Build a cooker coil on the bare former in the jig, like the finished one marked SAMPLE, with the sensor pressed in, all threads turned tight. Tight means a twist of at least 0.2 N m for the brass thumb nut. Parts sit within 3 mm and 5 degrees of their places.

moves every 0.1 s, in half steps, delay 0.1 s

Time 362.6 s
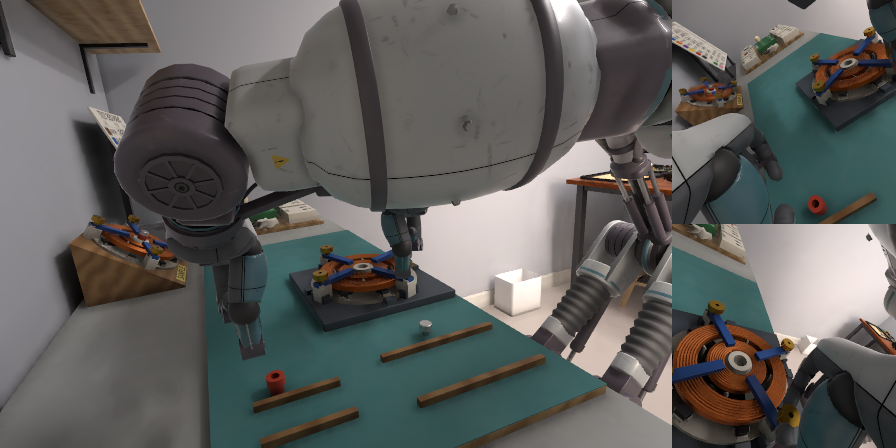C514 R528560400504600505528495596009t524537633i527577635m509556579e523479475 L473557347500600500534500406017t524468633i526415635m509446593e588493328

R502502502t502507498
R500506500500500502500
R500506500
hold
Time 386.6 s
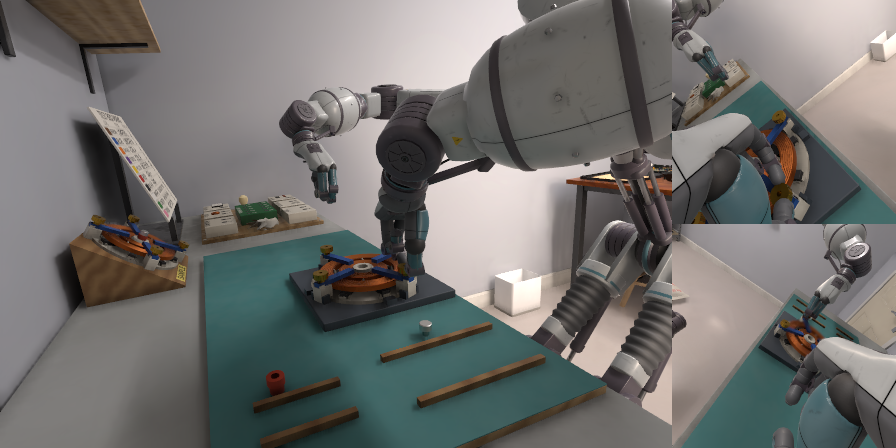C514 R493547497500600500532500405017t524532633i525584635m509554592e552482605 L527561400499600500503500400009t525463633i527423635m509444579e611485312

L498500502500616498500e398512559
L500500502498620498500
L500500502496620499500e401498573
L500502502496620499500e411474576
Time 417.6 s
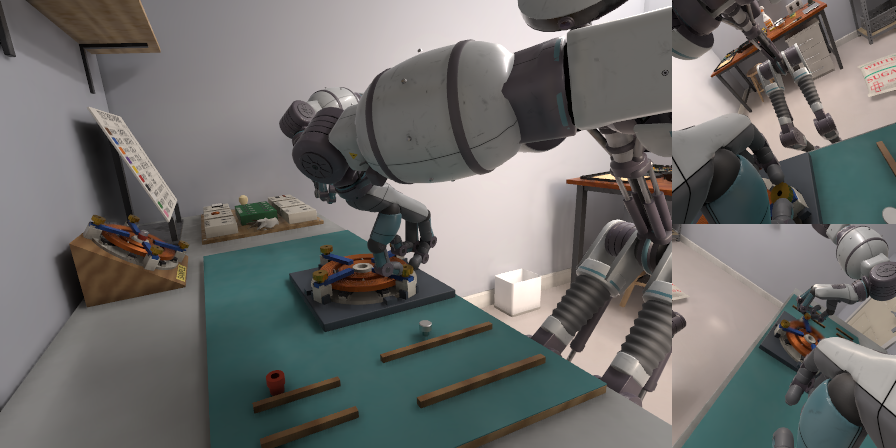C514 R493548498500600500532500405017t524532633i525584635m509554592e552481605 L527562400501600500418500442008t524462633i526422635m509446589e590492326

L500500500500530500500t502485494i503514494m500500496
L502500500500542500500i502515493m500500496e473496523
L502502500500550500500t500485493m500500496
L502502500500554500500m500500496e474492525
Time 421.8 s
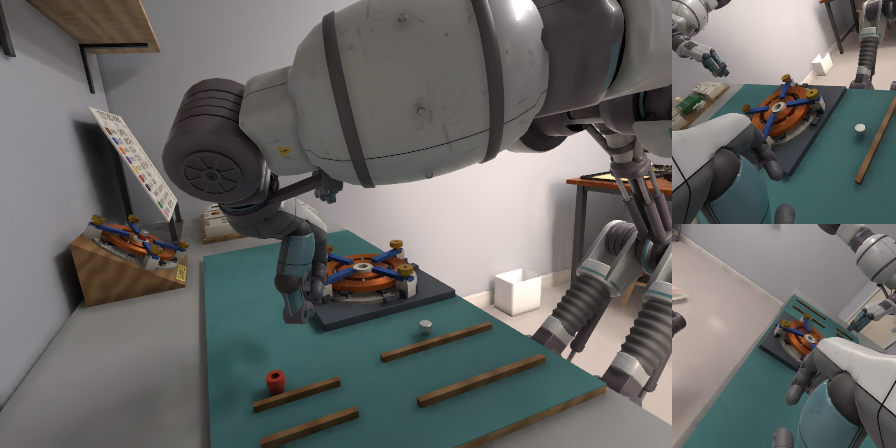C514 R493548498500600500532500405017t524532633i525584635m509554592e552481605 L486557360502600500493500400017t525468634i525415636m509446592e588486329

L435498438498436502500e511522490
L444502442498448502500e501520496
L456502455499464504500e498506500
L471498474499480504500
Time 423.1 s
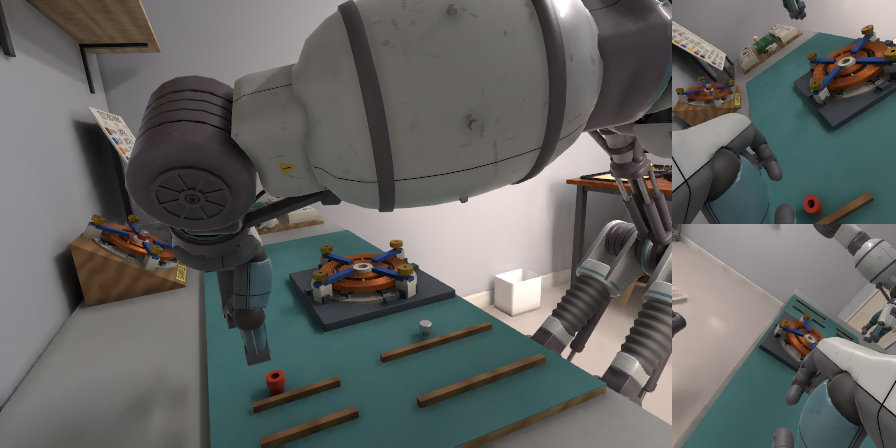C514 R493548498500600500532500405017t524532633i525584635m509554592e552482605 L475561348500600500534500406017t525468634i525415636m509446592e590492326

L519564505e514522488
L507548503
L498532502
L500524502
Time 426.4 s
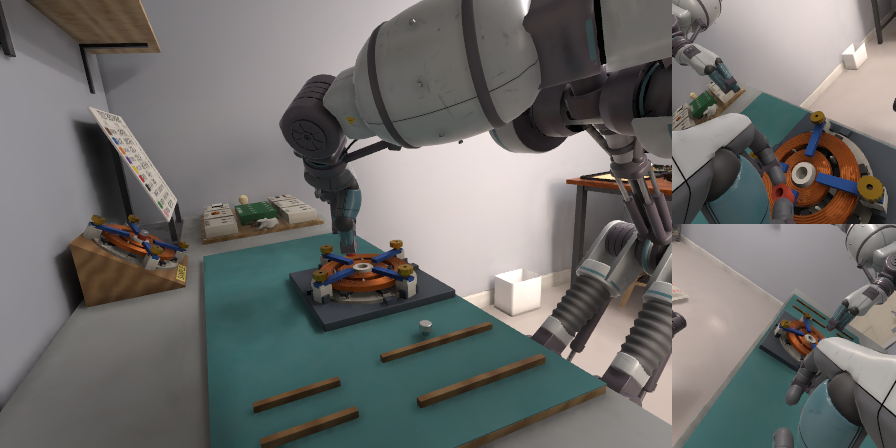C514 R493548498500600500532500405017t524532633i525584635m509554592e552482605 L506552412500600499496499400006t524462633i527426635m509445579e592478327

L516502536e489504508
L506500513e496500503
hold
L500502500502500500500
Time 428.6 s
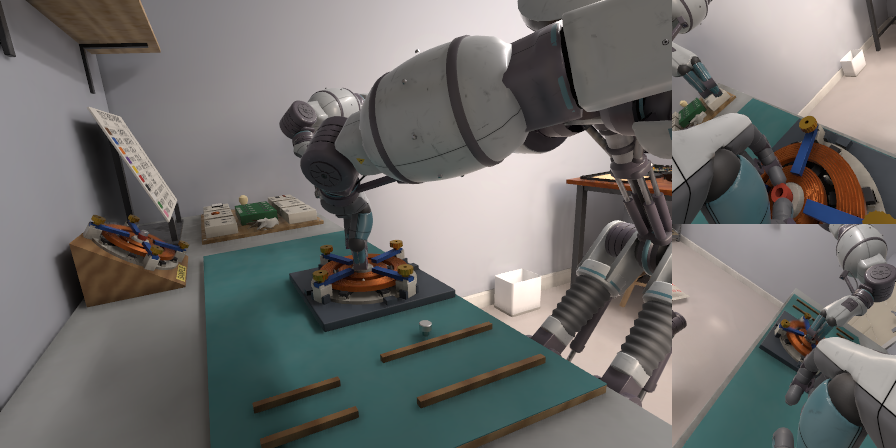C514 R493548497500600500532500405017t524532633i525584635m509554592e552482605 L509564419500600504495504400007t524462633i527426635m509444579e591485327

L500500500
Lt502492498i501508497
L500504500t502486494i502514493m500501502
L500506500t503480490i503519489m500501501
L500508500t503480490
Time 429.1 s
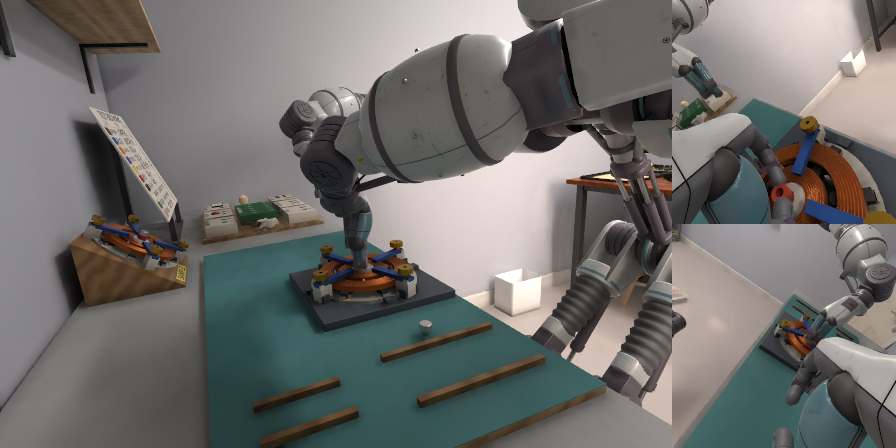C514 R493548498500600500532500405017t524532633i525584635m509554592e552482605 L509564419501600504495504400006t525461632i527426635m509444580e591485327

L500508500t503480491i503520488m500500499
L500508500i500520488
L500508500
L500512500
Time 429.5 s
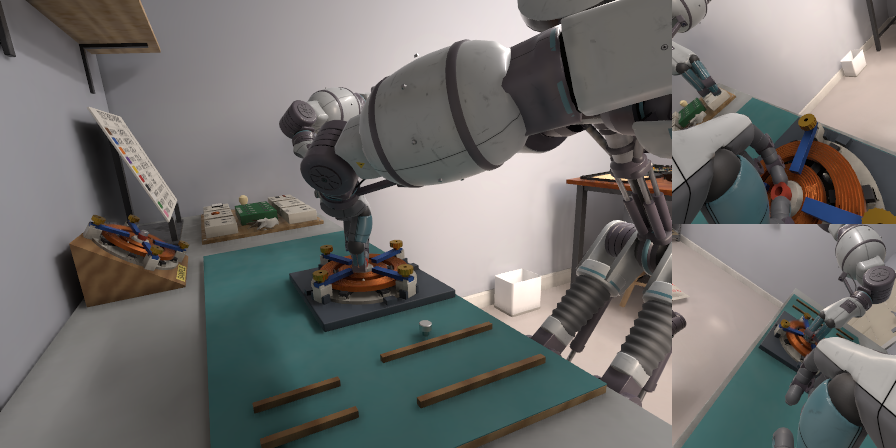C514 R493548497500600500532500405017t524532633i525584635m509554592e552482605 L509565419501600504495504400004t523460631i528426635m509445579e590486327

L500516498
L500518498
L500520498
Lt505480493i503519491
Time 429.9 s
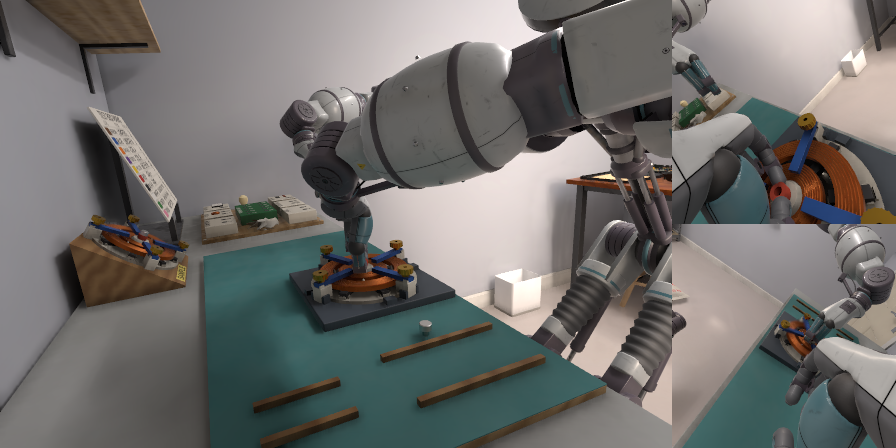C514 R493547498500600500532500405017t524532633i525584635m509554592e552482605 L509566419500600504495504400004t524461631i528427634m509445579e590487327

Lt503480493
L500512498
L498504498
L498498498
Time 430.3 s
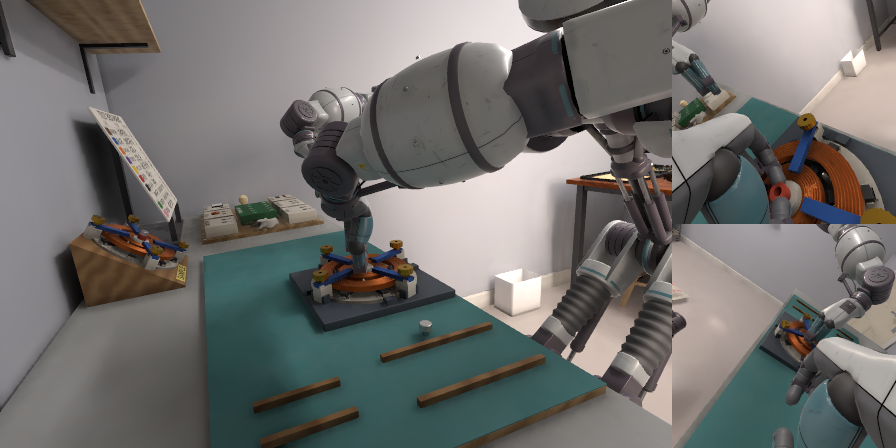C514 R493548498500600500532500405017t524532633i525584635m509554592e552482605 L509566419500600504495504400005t523461632i527427634m509445579e591487327

L498494500
L500494500
L500494500t504480490i504520488
hold
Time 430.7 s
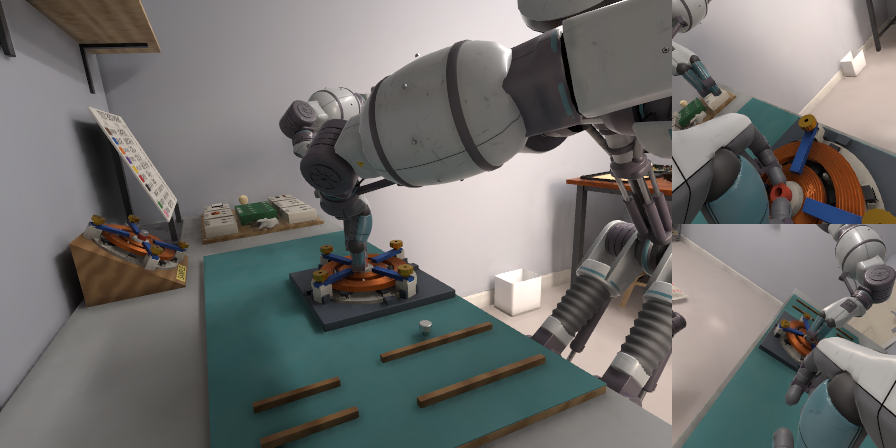C514 R493548497500600500532500405017t524532633i525584635m509554592e552482605 L509565419501600504495504400005t523460632i527427635m509445579e591486326

hold
hold
L498498500
L498494500
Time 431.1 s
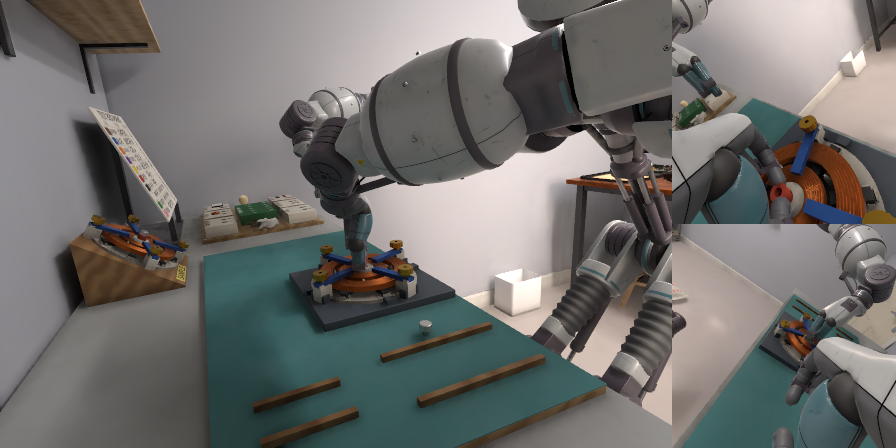C514 R493548498500600500532500405017t524532633i525584635m509554592e552482605 L509564419501600504495504400004t523460632i527427635m509445579e591486326

hold
L500498500
hold
hold
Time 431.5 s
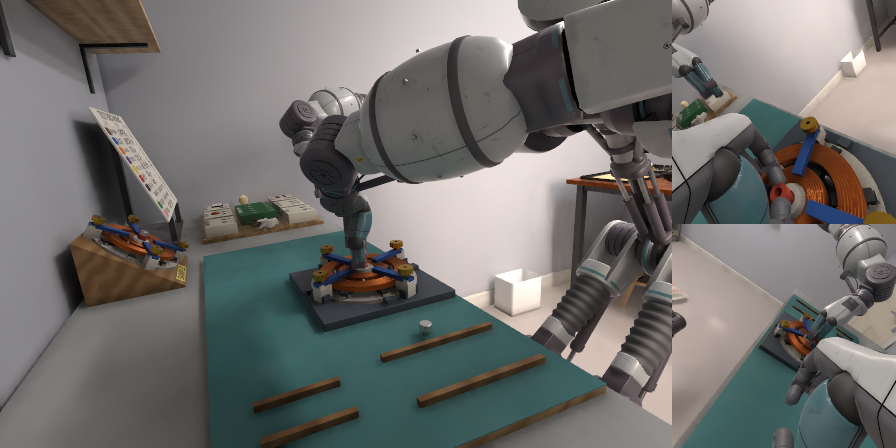C514 R493548498500600500532500405017t524532633i525584635m509554592e552482605 L509564419500600504495504400004t523460632i527427635m509445579e591486326

L500504500e500498500
L500508500e500500500
L500510500e500502500
L498508500e500502500
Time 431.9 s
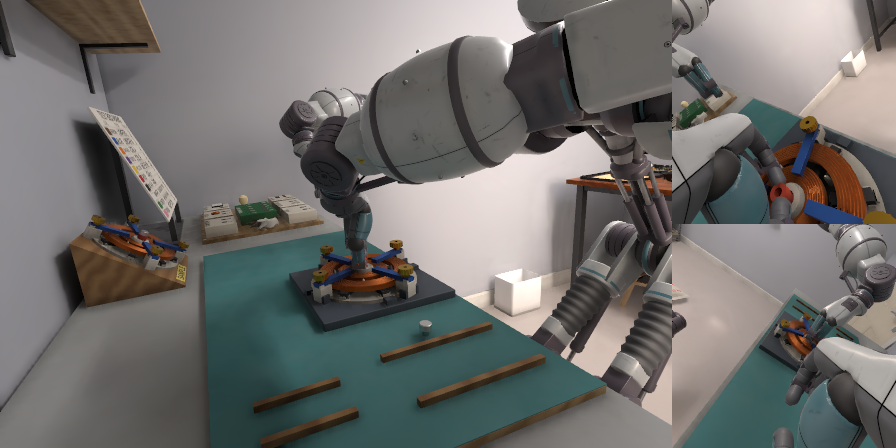C514 R493548498500600500532500405017t524532633i525584635m509554592e553482605 L509564419500600504495504400004t523460632i527427635m509445579e591486326

L500510500e500502500
L500512500e500502500
L498512500
L500516500
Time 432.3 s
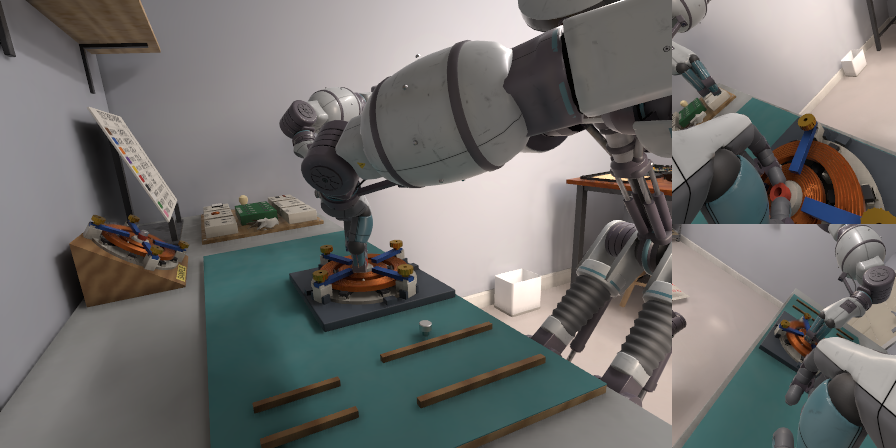C514 R493547497500600500533500405017t524532633i525584635m509554592e552481605 L509565419500600504495504400004t523461632i527427634m509445579e590486327

L500518498
L500520498
L500524498
L500528498
Lt504480492i504519491
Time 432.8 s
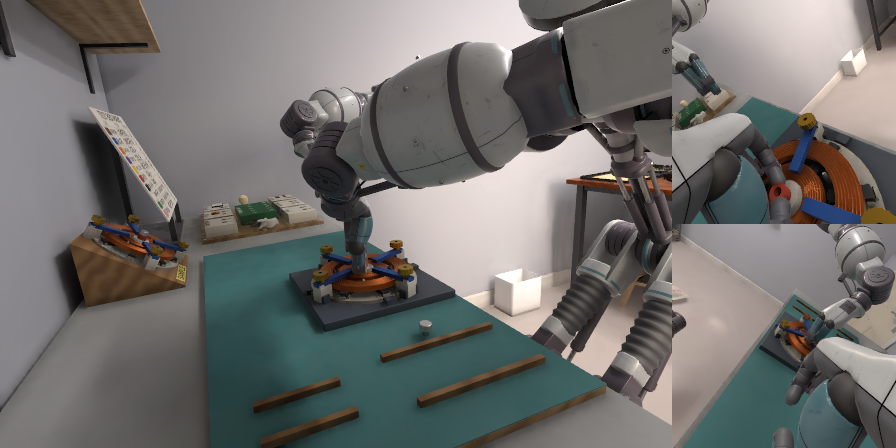C514 R493547498500600500532500405017t524532633i525584635m509554592e552481605 L509566419500600504495504400005t523461631i527427633m509445579e590487327

L500526498
L500516498
L500506498
L500498498
L500492498
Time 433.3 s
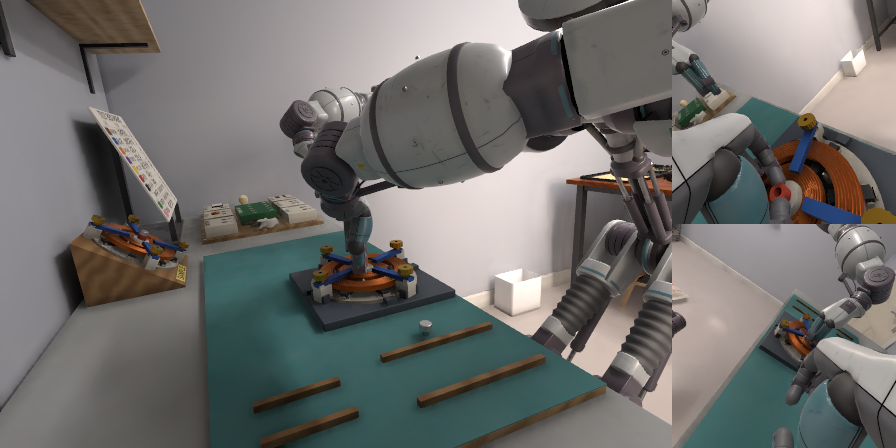C514 R493548498500600500532500405017t524532633i525584635m509554592e552481605 L509565419501600504495504400005t523461631i527427634m509445579e591487326

L500492500
hold
hold
hold
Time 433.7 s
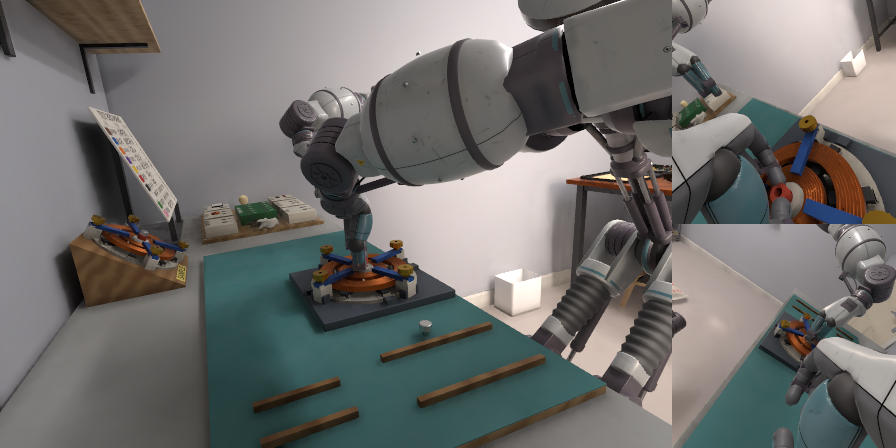C514 R493548498500600500532500405017t524532633i525584635m509554592e552481605 L509564419501600504495504400005t523461632i527427635m509445579e591486326

L498496500e502492500
L498494498e502492500
Le502492500
hold
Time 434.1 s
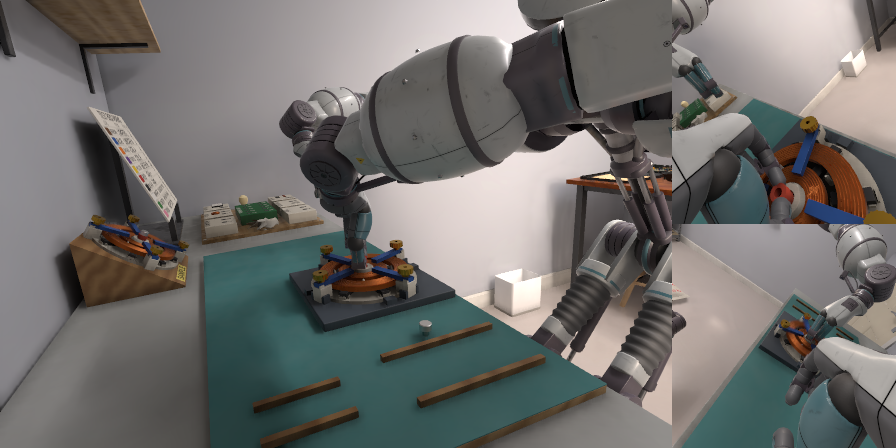C514 R493548498500600500532500405017t524532633i525584635m509554592e552481605 L509564419500600504495504400005t523461632i527427635m509445579e591485327

L500500500
hold
hold
hold
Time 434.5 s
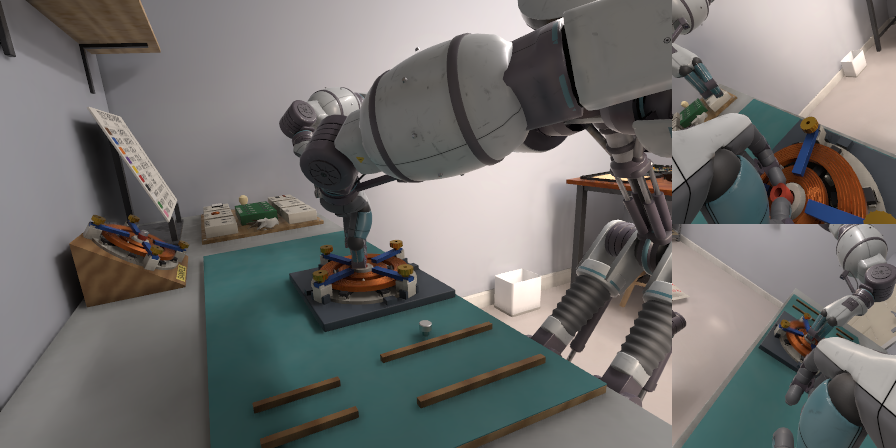C514 R493548497500600500532500405017t524532633i525584635m509554592e552481605 L509563419500600504495504400005t523461632i527427635m509445579e591485327

L500506500
L500508500
L500510500
L500510498
L500510498
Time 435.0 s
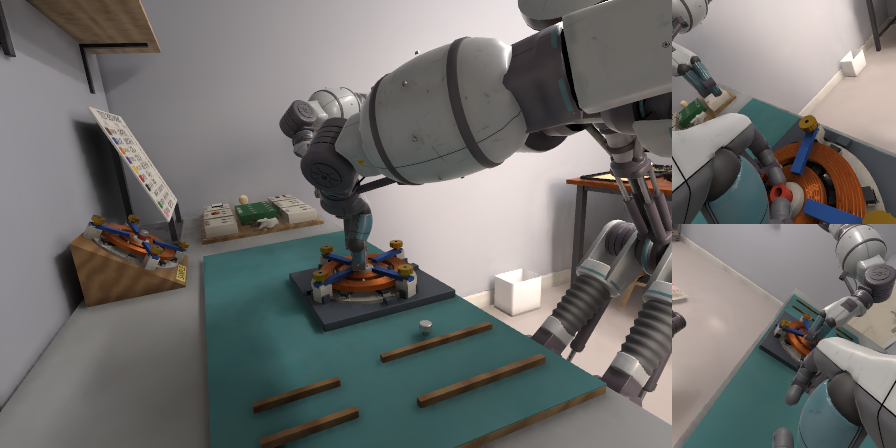C514 R493548498500600500532500405017t524532633i525584635m509554592e552481605 L509565419501600504495504400005t523461632i527427635m509445579e591486327

L498508500
L498512500
L500516498
L500518498
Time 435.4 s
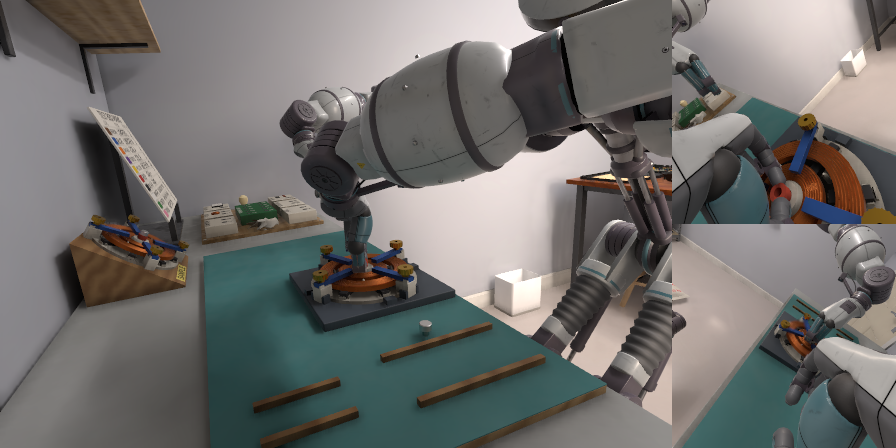C514 R493547498500600500532500405017t524532633i525584635m509554592e552481605 L509566419500600504495504400005t523461631i527427634m509445579e590487327

L500522498
L500524498500500500500
L500528498
L500532498
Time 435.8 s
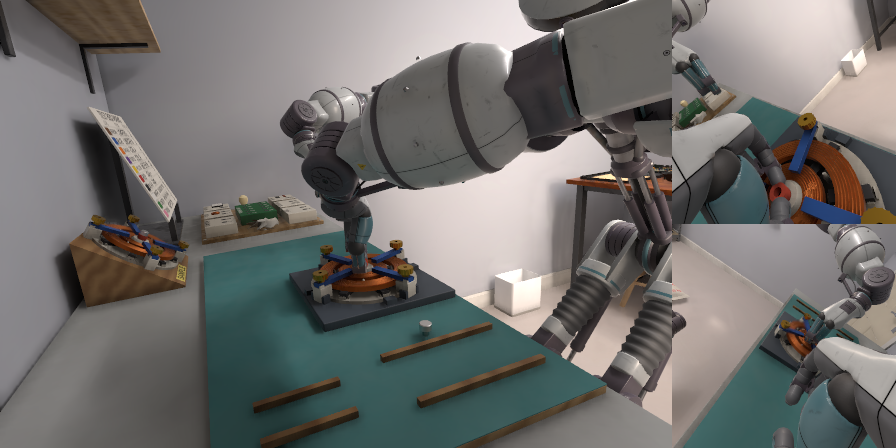C514 R493547498500600500532500405017t524532633i525584635m509554592e552481605 L509566419500600504495504400005t523461631i527427633m509445579e591487326

L500534498
L500534498
hold
L500522498e500500500
L500508498
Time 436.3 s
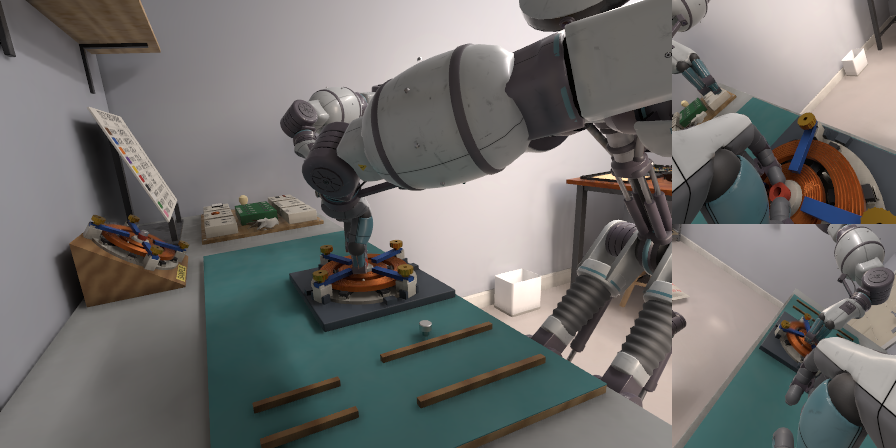C514 R493547498500600500532500405017t524532633i525584635m509554592e552481605 L509566419500600504495504400005t523461631i527427633m509445579e590487327

L500500498
L500492498
L500492498
L500494500
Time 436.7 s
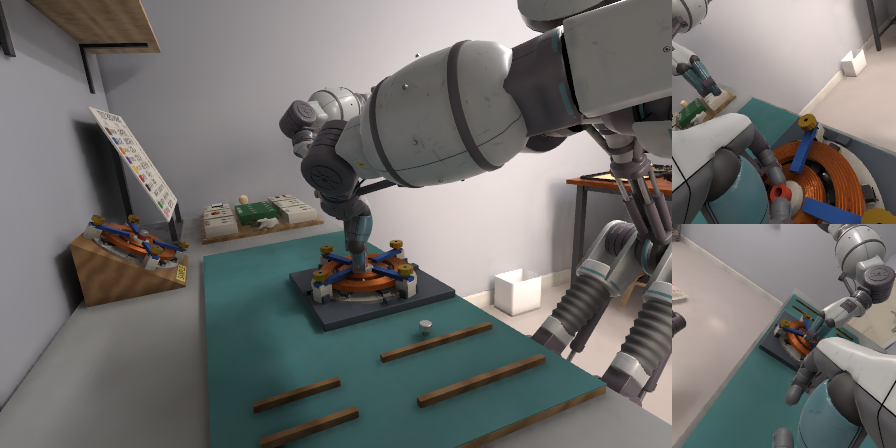C514 R493548497500600500532500405017t524532633i525584635m509554592e552482605 L509565419500600504495504400005t523461632i527427635m509445579e591486326

hold
hold
hold
L500496500
